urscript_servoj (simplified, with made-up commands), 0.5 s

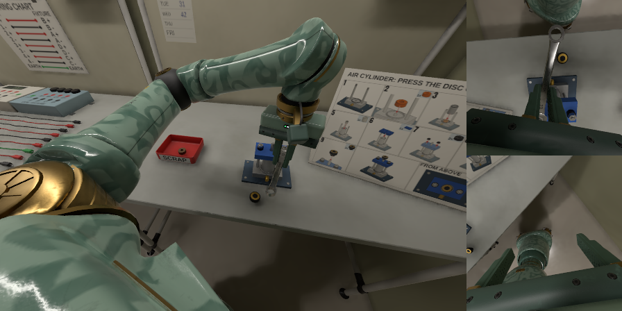R joints 146 45 -102 100 -104 129 -171, 464 -229 262, 0 0 -100, 0 -100 0, 110. L joints 105 38 -71 115 149 -134 -37, 451 141 131, 0 -2 -100, -25 97 -2, 13. Torso joints 218. Base. Head 42 44. Camera 182 52 395, 54 48 -69, 67 -75 0
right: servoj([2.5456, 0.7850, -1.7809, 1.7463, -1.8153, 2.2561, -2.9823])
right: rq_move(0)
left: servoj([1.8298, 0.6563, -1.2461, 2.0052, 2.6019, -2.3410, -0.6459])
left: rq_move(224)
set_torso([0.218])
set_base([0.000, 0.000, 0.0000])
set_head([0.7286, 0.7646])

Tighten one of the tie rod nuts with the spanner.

right: servoj([2.5473, 0.7795, -1.7786, 1.7461, -1.8142, 2.2578, -2.9779])
left: servoj([1.8377, 0.7072, -1.2500, 2.0318, 2.6330, -2.3709, -0.9031])
left: rq_move(255)
set_base([0.000, 0.000, 0.0002])
